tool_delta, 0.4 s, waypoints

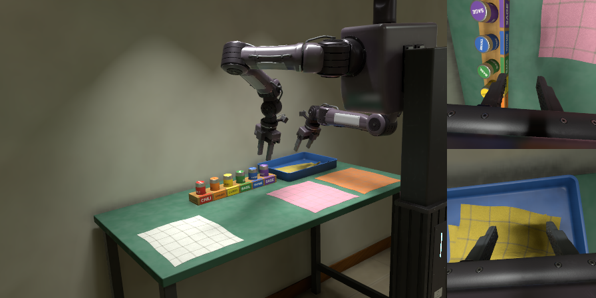R 363 482 1981, -27 87 41, 83 0 55, 73. L 142 421 1634, -15 96 22, 53 27 -81, 45. Base. Camera 1412, -1 23 97, 100 6 0

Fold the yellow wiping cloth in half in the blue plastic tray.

R500500500500500500500 L500501500500500500500 B514592500
